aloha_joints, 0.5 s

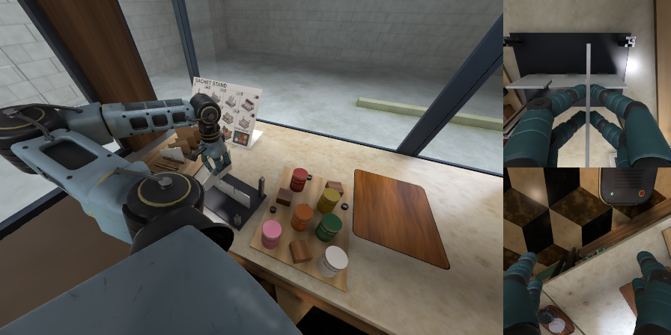R joints 9 121 16 117 -51 96 121, 342 -328 334, 0 0 -100, 0 100 0, 112, tips 19 -66 131, 19 66 131, -19 66 131, -19 -66 131. L joints 74 128 -78 131 -84 83 113, 238 478 145, 1 0 -100, -32 95 0, 0, tips 19 8 130, 19 -6 131, -19 -6 130, -19 8 130. Torso joints 626. Base. Head 55 45. Camera 97 67 569, 40 58 -71, 82 -57 0
[1.294, 2.226, -1.367, 2.286, -1.458, 1.442, 1.969, 0.00, 0.019, 0.008, 0.130, 0.019, -0.006, 0.131, -0.019, -0.006, 0.130, -0.019, 0.008, 0.130, 0.158, 2.113, 0.276, 2.049, -0.886, 1.676, 2.119, 1.00, 0.019, -0.066, 0.131, 0.019, 0.066, 0.131, -0.019, 0.066, 0.131, -0.019, -0.066, 0.131, 0.626, 0.000, 0.000, 0.000, 0.961, 0.786]

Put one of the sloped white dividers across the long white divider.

[1.288, 2.210, -1.466, 2.284, -1.523, 1.356, 1.988, 0.00, 0.019, -0.011, 0.119, 0.019, 0.023, 0.111, -0.019, 0.022, 0.111, -0.019, -0.021, 0.112, 0.158, 2.114, 0.277, 2.047, -0.885, 1.677, 2.119, 1.00, 0.019, -0.066, 0.131, 0.019, 0.066, 0.131, -0.019, 0.066, 0.131, -0.019, -0.066, 0.131, 0.625, 0.000, 0.000, 0.000, 0.960, 0.786]
